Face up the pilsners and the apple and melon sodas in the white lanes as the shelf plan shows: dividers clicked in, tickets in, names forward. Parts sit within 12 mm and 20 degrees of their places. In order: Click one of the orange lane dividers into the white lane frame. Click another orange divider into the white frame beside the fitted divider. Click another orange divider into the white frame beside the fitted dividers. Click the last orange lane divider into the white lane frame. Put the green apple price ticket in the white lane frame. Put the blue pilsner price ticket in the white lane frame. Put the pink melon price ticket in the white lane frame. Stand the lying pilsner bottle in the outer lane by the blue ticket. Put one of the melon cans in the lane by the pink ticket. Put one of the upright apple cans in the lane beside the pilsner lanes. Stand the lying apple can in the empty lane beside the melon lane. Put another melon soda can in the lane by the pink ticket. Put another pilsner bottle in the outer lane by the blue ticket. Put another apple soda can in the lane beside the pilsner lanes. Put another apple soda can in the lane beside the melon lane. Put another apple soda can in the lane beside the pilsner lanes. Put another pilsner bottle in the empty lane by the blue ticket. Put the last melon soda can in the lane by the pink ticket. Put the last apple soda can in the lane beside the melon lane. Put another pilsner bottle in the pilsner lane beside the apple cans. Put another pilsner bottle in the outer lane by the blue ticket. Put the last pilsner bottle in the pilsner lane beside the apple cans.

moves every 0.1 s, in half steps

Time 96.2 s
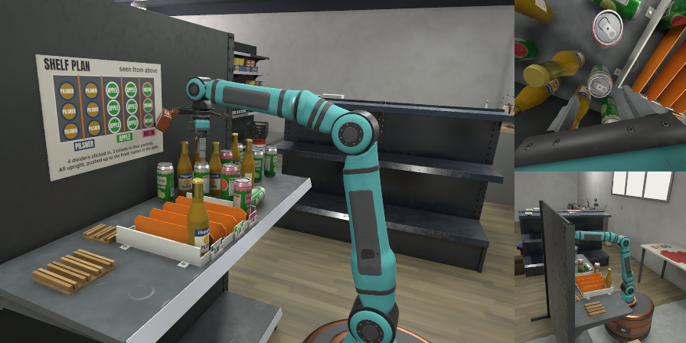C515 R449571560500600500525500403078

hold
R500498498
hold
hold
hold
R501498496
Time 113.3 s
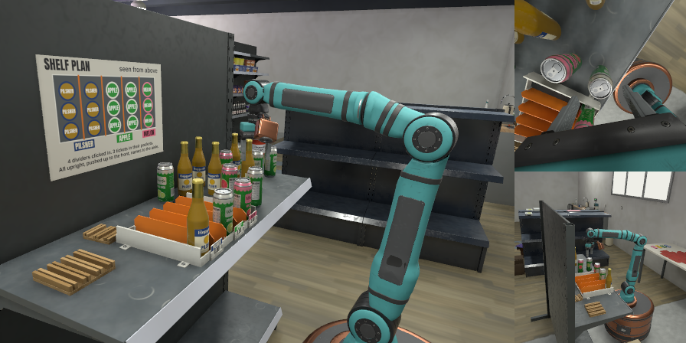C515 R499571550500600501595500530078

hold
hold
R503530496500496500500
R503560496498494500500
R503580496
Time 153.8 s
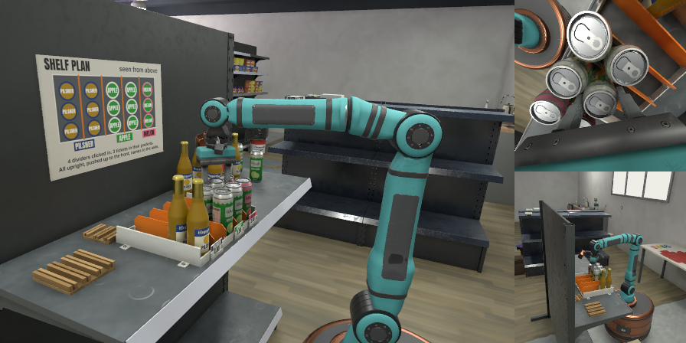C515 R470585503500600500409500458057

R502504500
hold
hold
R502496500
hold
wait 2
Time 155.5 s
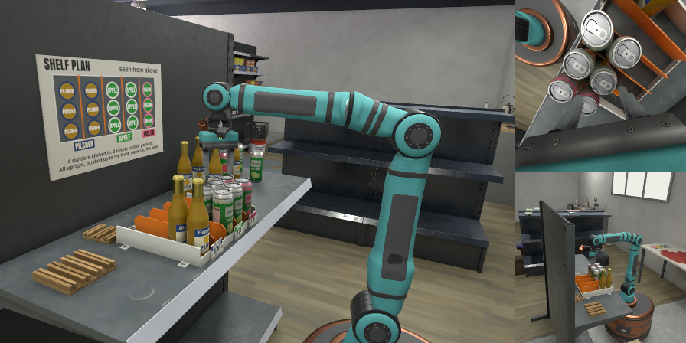C515 R471572510500600500409500458064

R536472634500502500503
R538490644
R539500647
R539504647
R539504647502500498503
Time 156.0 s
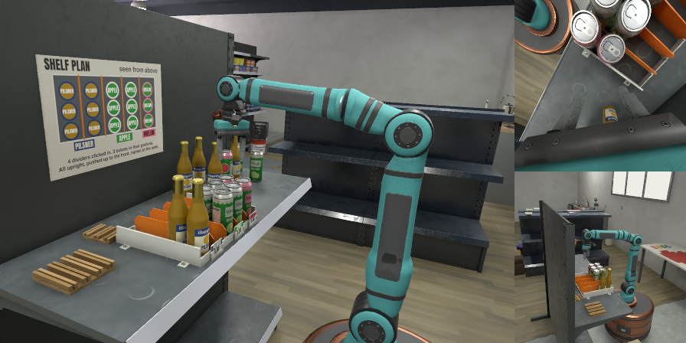C515 R479568541500600499409499459067

R539504649
R539506649
R539508647
R539506647502500500504
R539506647
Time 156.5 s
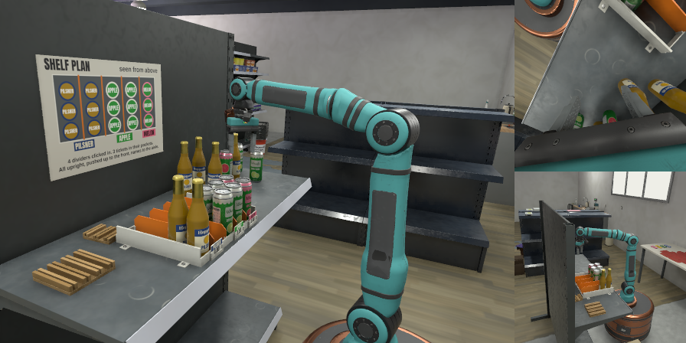C515 R487570575500600499409500459074

R539504647
R538504646
R538504646502502498504
R538502646
R537500638
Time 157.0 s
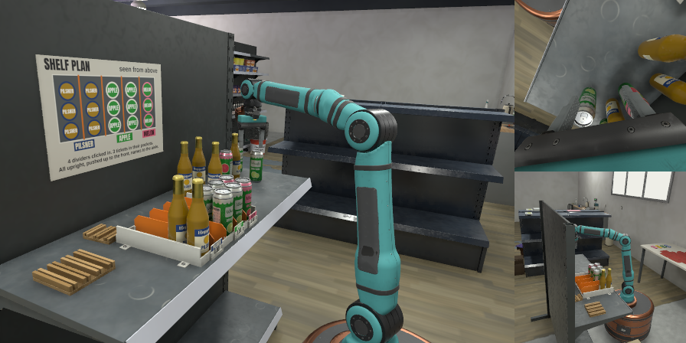C515 R495571608500600499409500460078

R534498623
R528498593
R515500554
R506498520502500500500
hold
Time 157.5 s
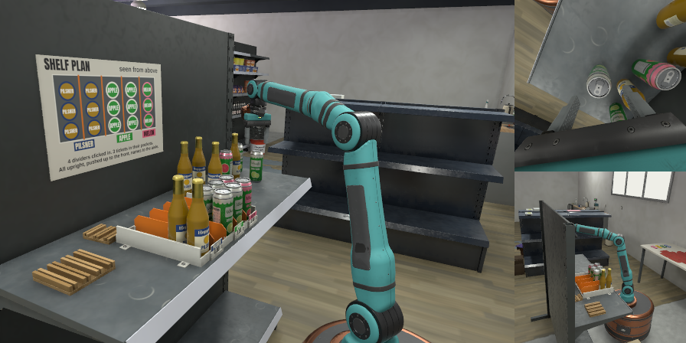C515 R500571628500600499408500460078

hold
hold
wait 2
R501496494
hold
hold
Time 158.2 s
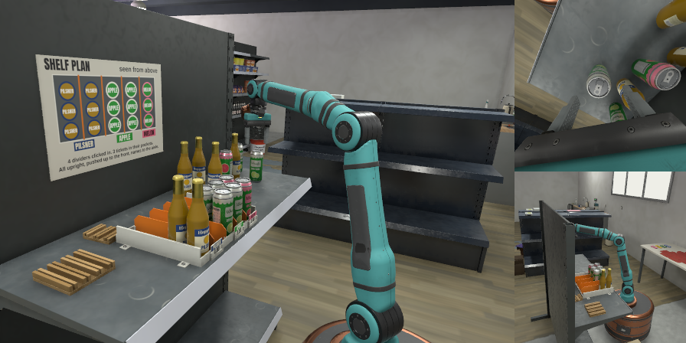C515 R500570627500600500408500460078

hold
R504530499
R507562497
R507580497
R505570497500500500492
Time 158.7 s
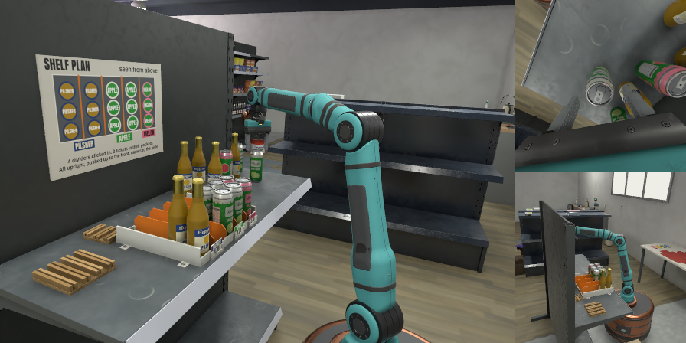C515 R501580627500600500408500460078

R502544498
R500520498
hold
R501498496502500500478
hold
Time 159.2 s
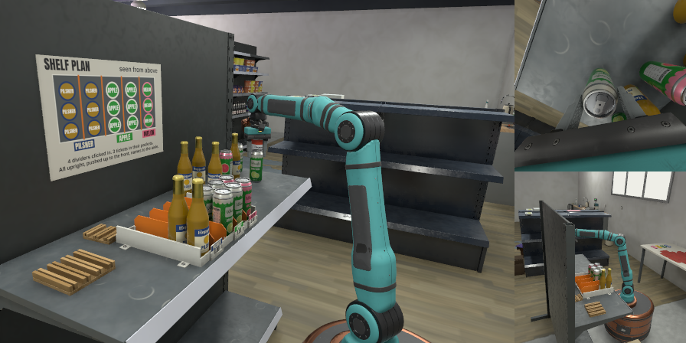C515 R501586627500600500408500460057

hold
hold
R500496498500500500490
hold
R501492496
R499472494500498500500
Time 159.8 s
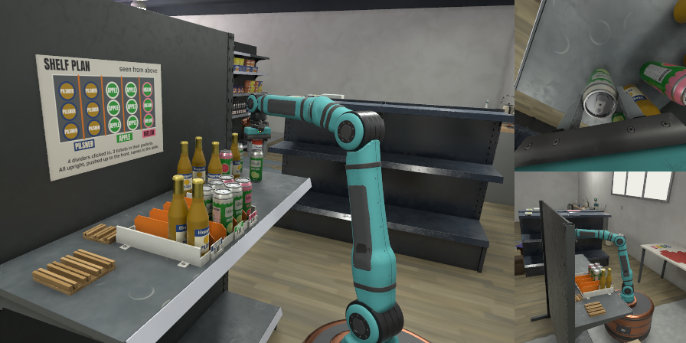C515 R501586627500600500408500460057

R497446483500496500500
R484420456500488500500
R471408423502480500500
R459412392502472500500
R452426374500468500500
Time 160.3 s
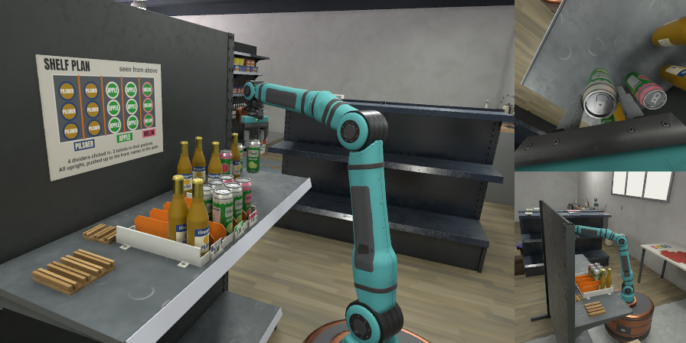C515 R496570616500600501414501450057

R448446367498464502500
R446458363498462502500
R445464360500462502500
R445464358500462500500
R443462358500462500500
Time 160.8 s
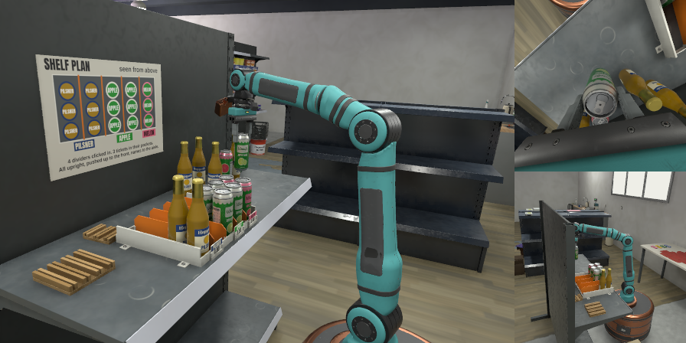C515 R484561585500600501432501427057

R443462358498462500500
R445462358498462502500
R445462358498462502500
R445460360500462502500
R445460360500462500500
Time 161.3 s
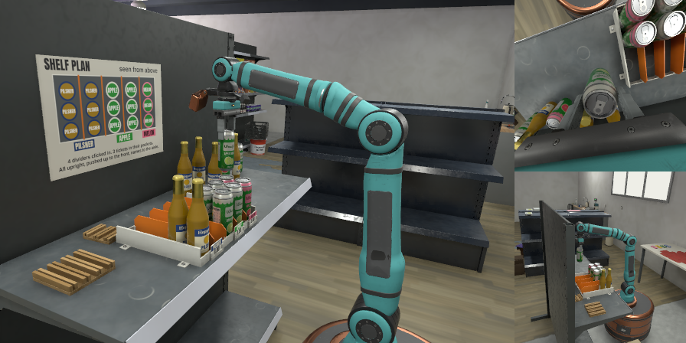C515 R471553553500600501457501410057

R445460360500462500500
R445464358498462502500
R443472358498462502500
R443480358498462502500
R443488358498462500500
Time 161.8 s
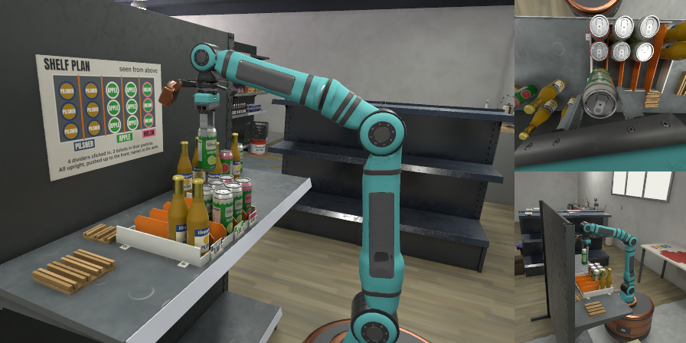C515 R458546521500600501486501401057

R444492362498462500500
R451494378498468500500
R461494400498474502500
R477496440498484502500
R491496474
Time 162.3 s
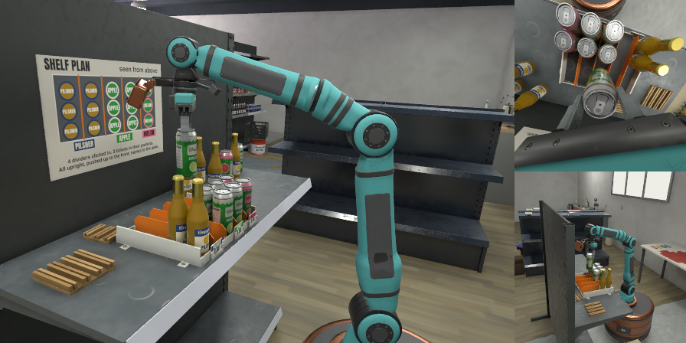C515 R448545495500600500510500401057

hold
R502496502500500500500
hold
R502500502
R504518503
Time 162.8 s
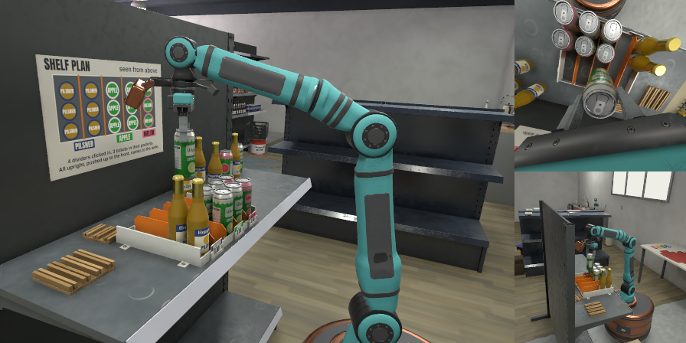C515 R448545495500600500511500401057

R504540503
R506570501
R506590499
R509608498
R509614498
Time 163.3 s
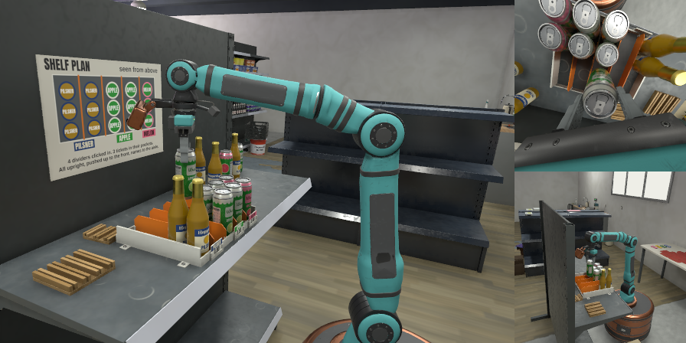C515 R448562495500600500511500401057

R506606499
R506594499
R504572499
R504552499
R504530501
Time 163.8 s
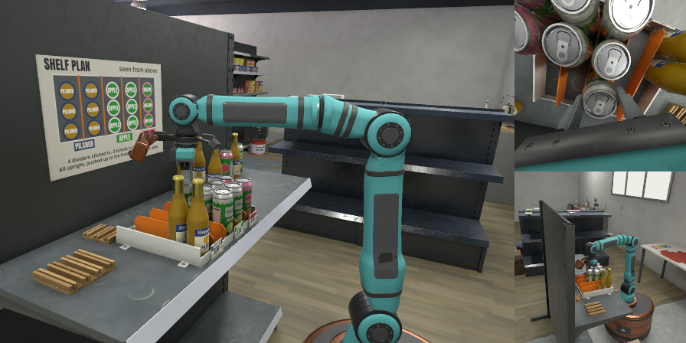C515 R449584494500600500511500401057

R502514500
R502504500
hold
hold
R502496500
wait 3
R502498500500500500510
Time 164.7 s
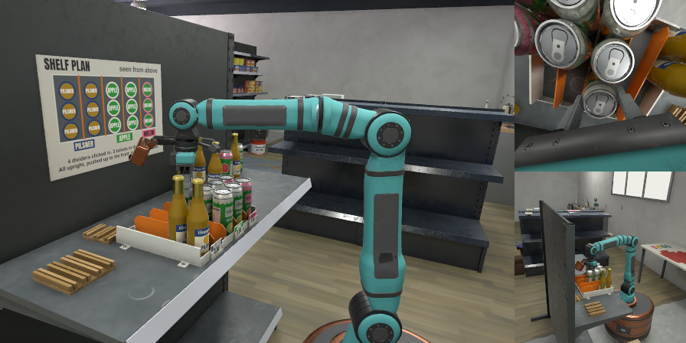C515 R449586495500600500511500401057

R502498500500500500507
R502500500
hold
R502486500
R502454500
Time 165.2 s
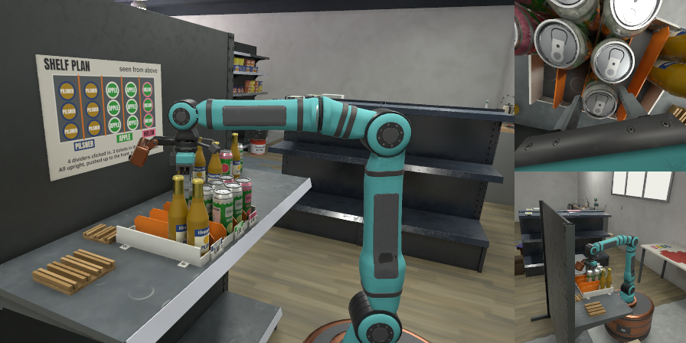C515 R449586495500600500511500401064

R504424511
R508404538
R512406574
R516424609500502500500
R520448633500502500496
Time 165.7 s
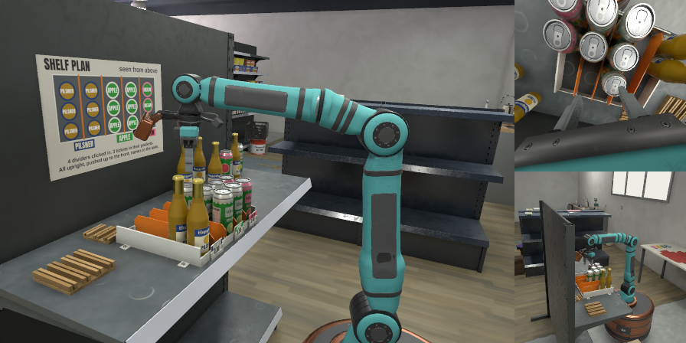C515 R450567506500600500511500401064

R521466645
R521474649502500500494
R520476651
R523478650502500498496
R523478650
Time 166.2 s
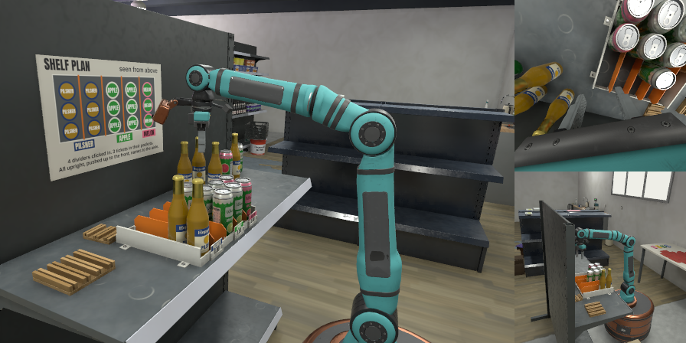C515 R454561539500600500510500401053

R521478649502500500497
R523478650502500500500
R522480643
R519482628
R515486599
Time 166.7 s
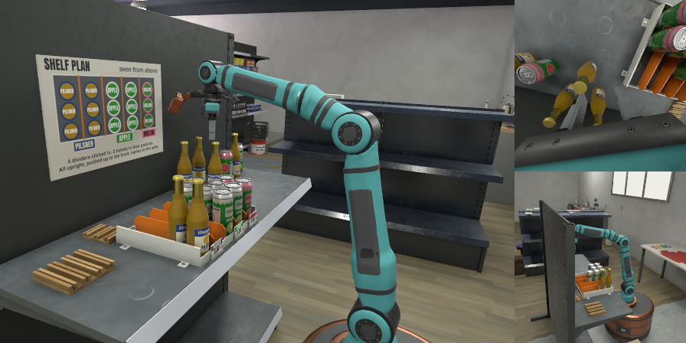C515 R458556572500600500510500401050

R509492555
hold
hold
R500498498
hold
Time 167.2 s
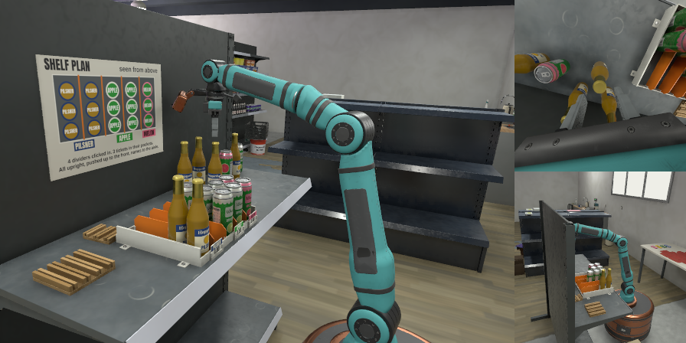C515 R459555579500600500510500401050

hold
R503522496500504500500
R505546497500508500500
R506572499500510500500
R506580499500510500500
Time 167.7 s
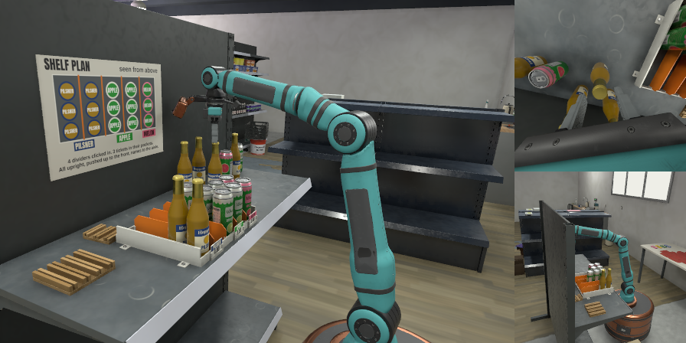C515 R460563579500600500506500400050

R504574499
R503558496500502500491
R502532498
hold
hold
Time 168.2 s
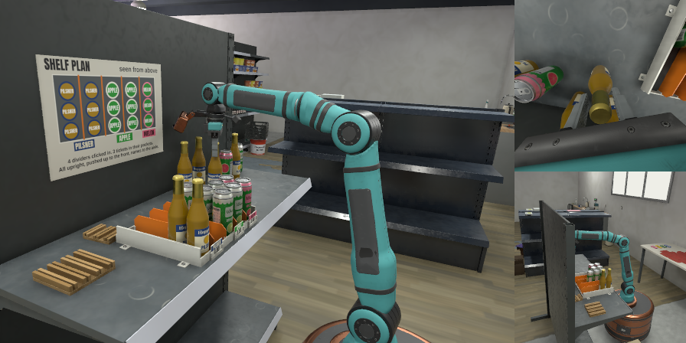C515 R460575579500600500504500400041

R500498498500500500478
hold
R500498498
hold
R502498498500500502490
hold
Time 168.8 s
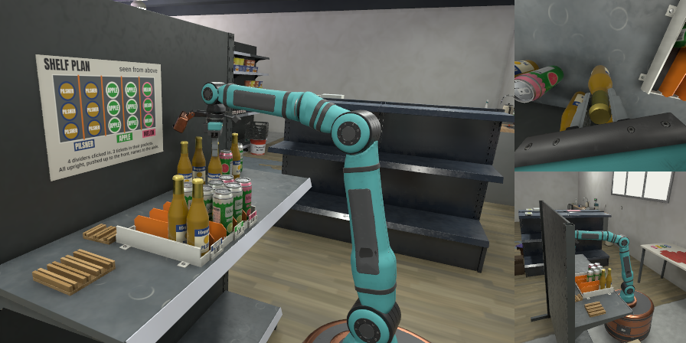C515 R460575579500600500504500400028

R501494496
R500472492500498500500
R498446481500494500500
R496418450502482500500
R490408416502470500500
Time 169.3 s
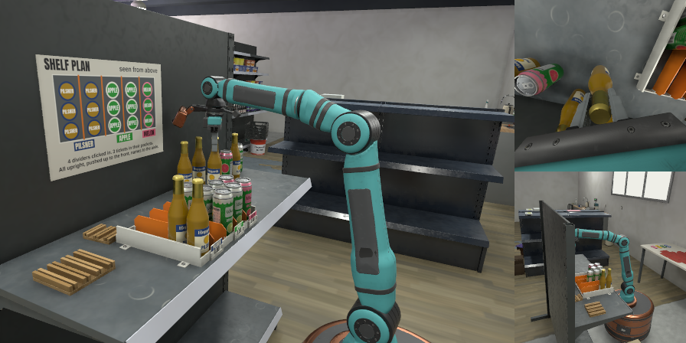C515 R460568576500600500508500400028

R487402385500460502500
R486408371500454502500
R489416363500450502500
R493422362500448500500
R498424361500448500500
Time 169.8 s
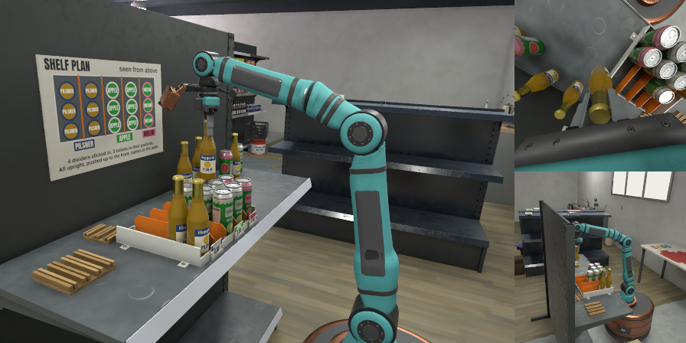C515 R457549548500600500543500410028

R500422361500448500500
R504424358500448502500
R508430359498448500500
R515448354498446500500
R520468351498444500500
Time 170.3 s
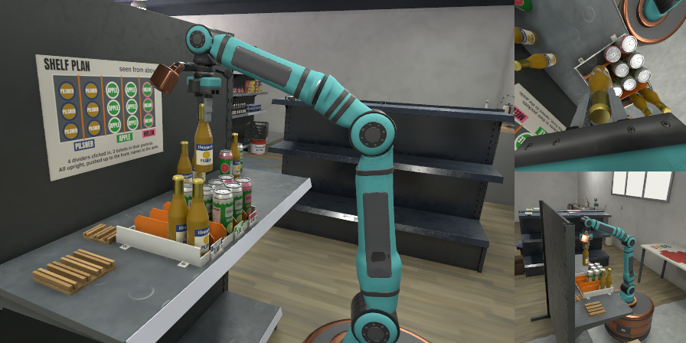C515 R458533516501600500576500435028

R527490346500442502500
R531502347500442502500
R537506348498442500500
R540506355498444500500
R538502373498450500500
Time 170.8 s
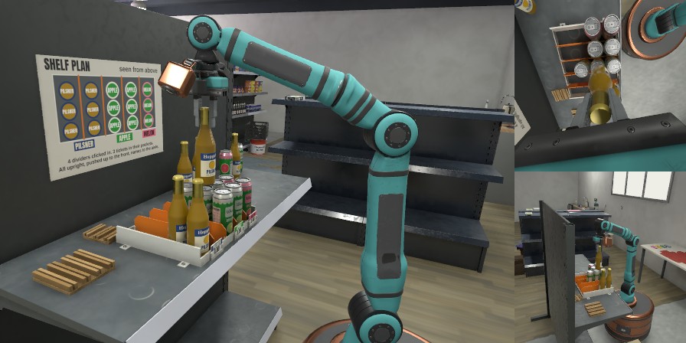C515 R465534482500600501597500475028

R533498397498460500500
R523496437498476500500
hold
hold
hold
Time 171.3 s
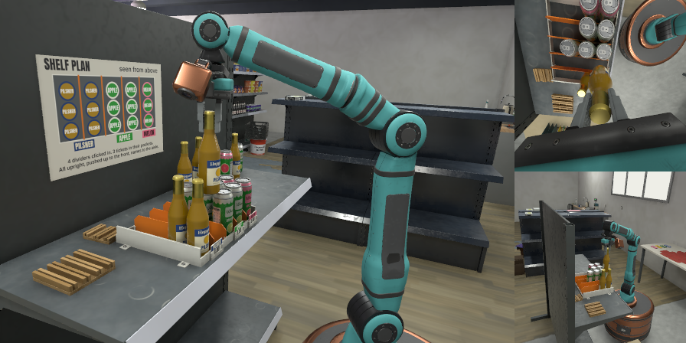C515 R469534468500600500600500494028

R502496500
hold
hold
R504496503
R505496503
hold
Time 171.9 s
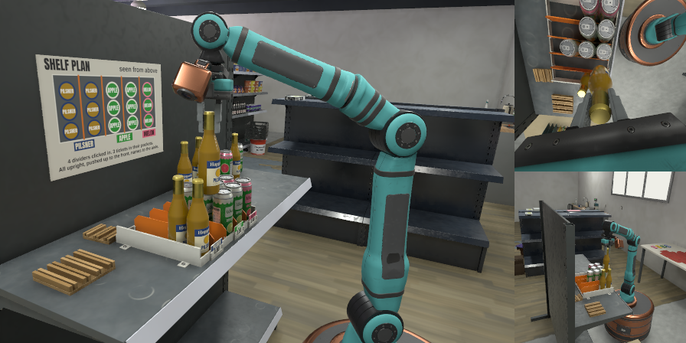C515 R469535468500600500600500494028

hold
hold
R504516503
R504540503
R506570501
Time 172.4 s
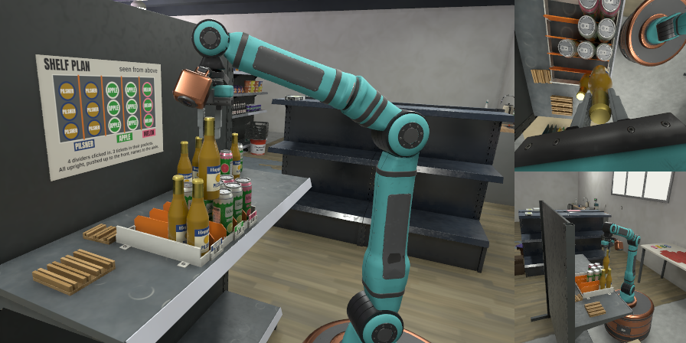C515 R469540468500600500600500494028

R508588500
R509604498
R509612498
R508606500
R508594500
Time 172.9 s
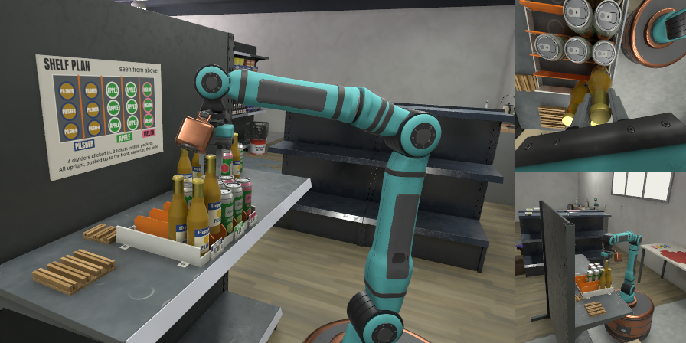C515 R470565468500600500600500494028

R506570501
R504550501
R504528501
R502514500
hold
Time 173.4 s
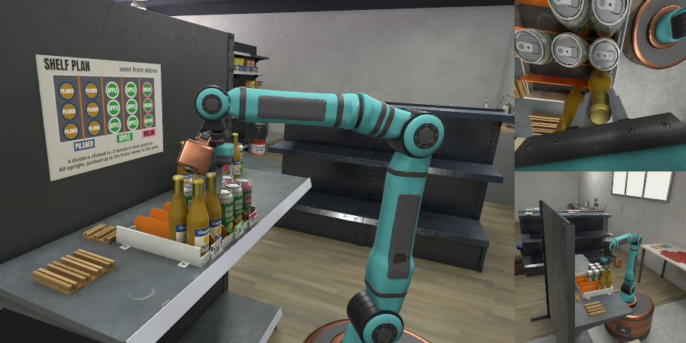C515 R471575468500600500600500494028

R502500500
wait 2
R502502500500500500510
R502496500500500500507
R502466500
R504430503
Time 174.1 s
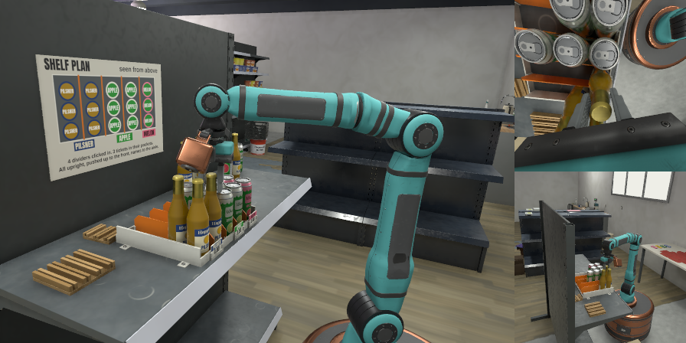C515 R470572468500600500600500494035

R503396513
R502386531
R501410574
R499448614500500500505
R499484643
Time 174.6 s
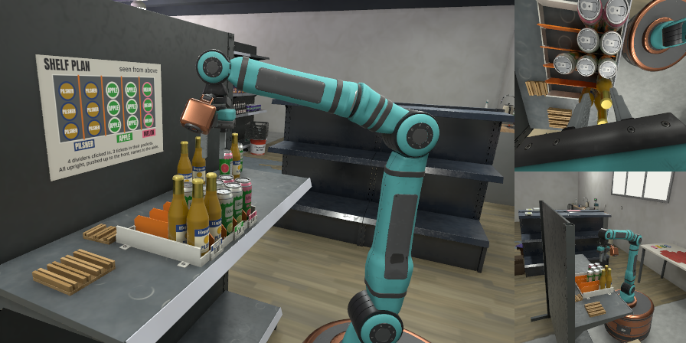C515 R470553482500600499600500494041

R499502653500500500510
R499514653
R499520653502500500505
R499522653
R499522653504500501505
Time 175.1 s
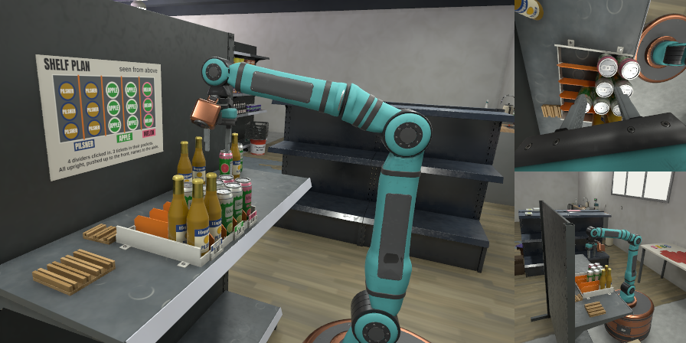C515 R469557516499600499600500494056

R499522653
R500522651502500498505
R500522651
R499522653502500498505
R499522653
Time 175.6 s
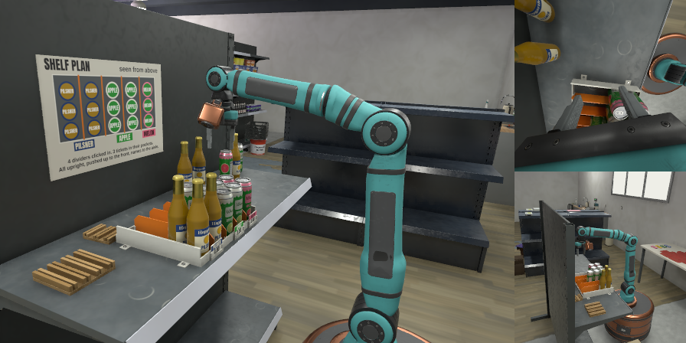C515 R468562550500600499600500494065

R500522651502500500504
R500522651
R500522651502500500505
R499522653
R498520651502500498504
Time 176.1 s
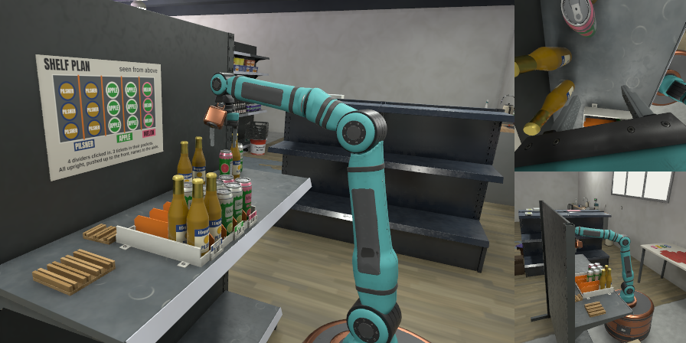C515 R467567585499600499600500495078

R498518651
R499518647
R500516633
R500512610
R501504567
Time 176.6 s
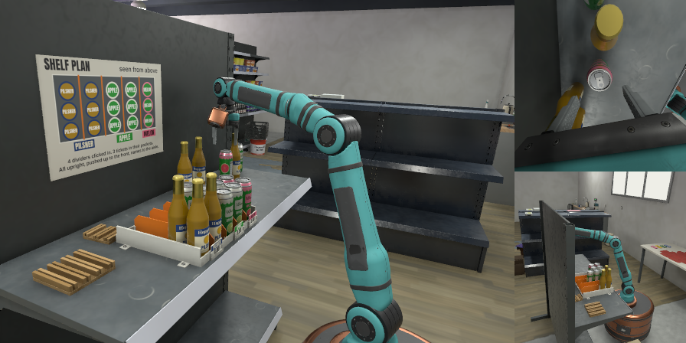C515 R466570615500600499600500495078

R502500531
hold
hold
R500498498502500500500
hold
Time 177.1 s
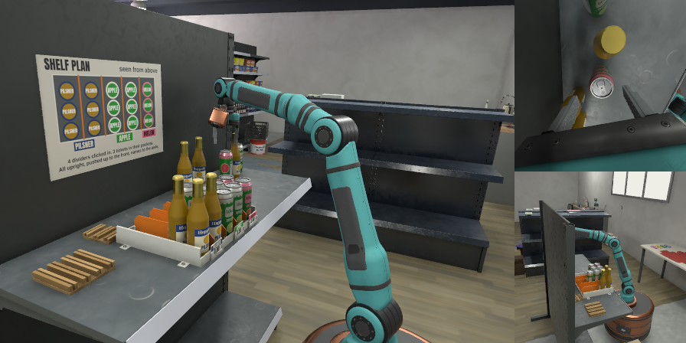C515 R466571617500600500600500495078

hold
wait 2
R501496494
hold
R499496494
hold
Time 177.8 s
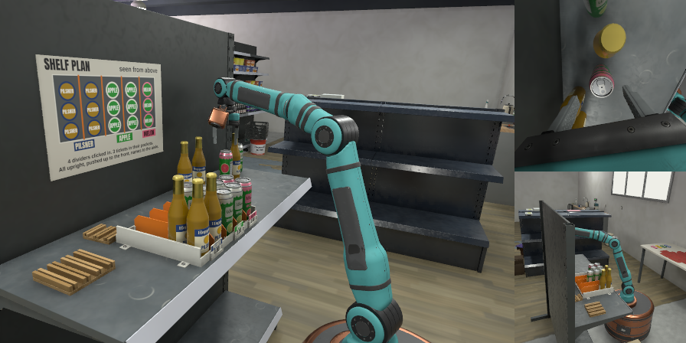C515 R466570616500600500600500495078

hold
hold
R507528497500510500500
R510560500500518500500
R510578500500518500500
R506570499500510500492
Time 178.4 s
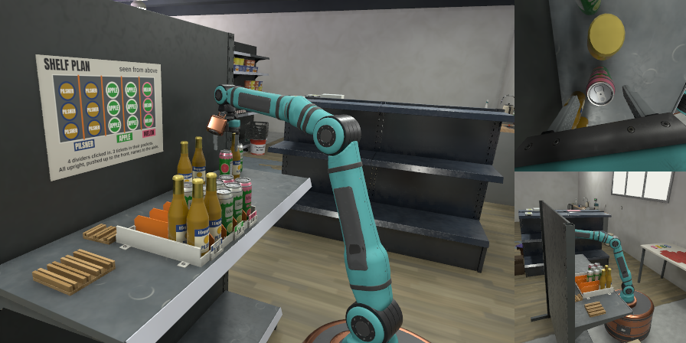C515 R467579617500600500599500487078

R503544496
R503520496
hold
R502498498500500502478
hold
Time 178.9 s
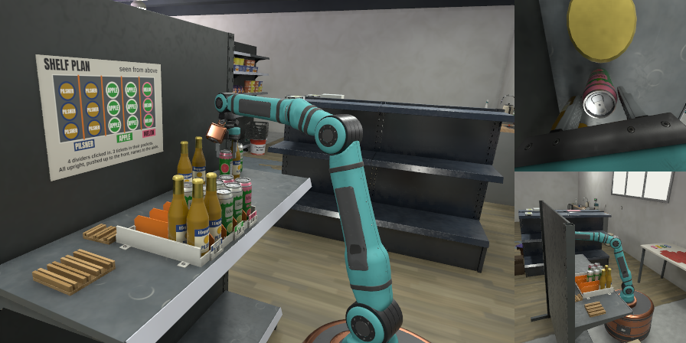C515 R468585617500600500599500485057

R500498498
hold
R500498498502500500490
hold
R501494496
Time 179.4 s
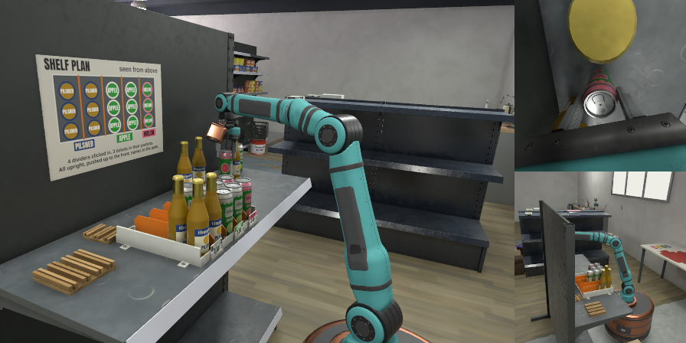C515 R468585617500600500599500485057

R500474492502502500500
R500450482502508500500
R498426451500528500500
R495416415500548500500
R493422384500566500500
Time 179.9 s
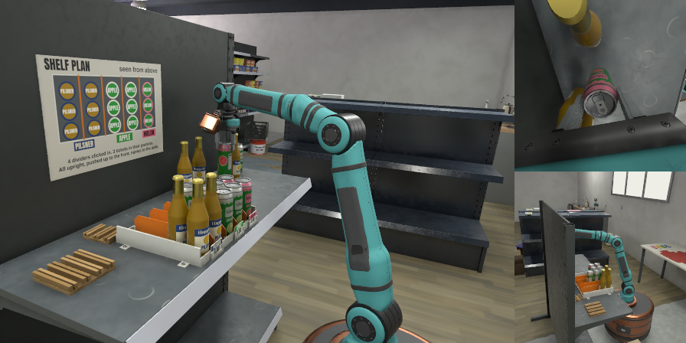C515 R467573607501600500594499465057

R492432370502574502500
R491444365500578502500
R491450365500578502500
R491454365500578500500
R491456363500578500500
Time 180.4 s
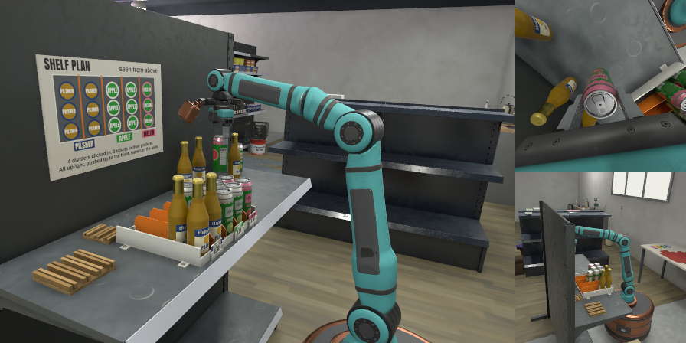C515 R465562577501600500556500417057

R491456363500578500500
R491456363500578502500
R491454365500580502500
R491454365500580502500
R493452366500578500500
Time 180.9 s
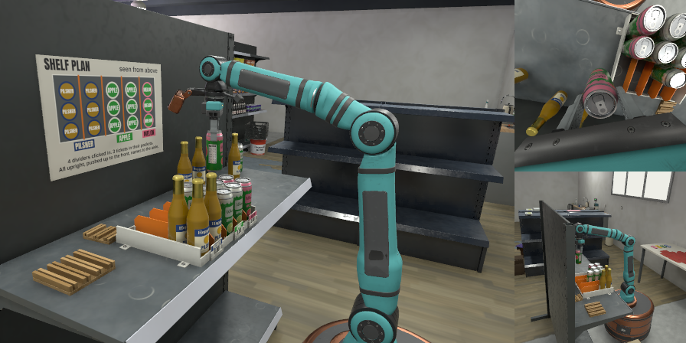C515 R463553546500600500495500400057

R492452370500576500500
R493456386500566500500
R494462409500554500500
R497476444500532500500
hold
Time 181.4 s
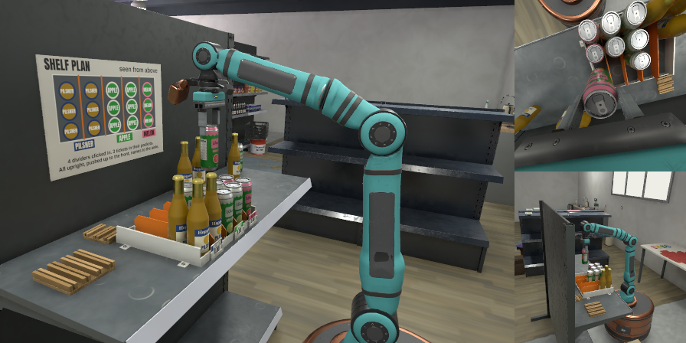C515 R461545525500600501454501411057

hold
hold
hold
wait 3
R504496503
hold
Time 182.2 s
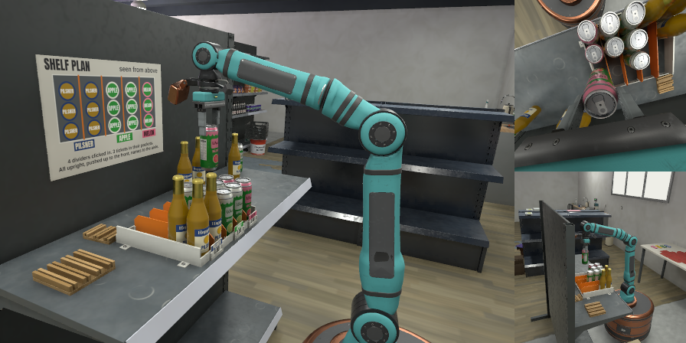C515 R461545525500600500454501411057

hold
hold
R502518498500502500500
R502542498
R505572497
R507590497
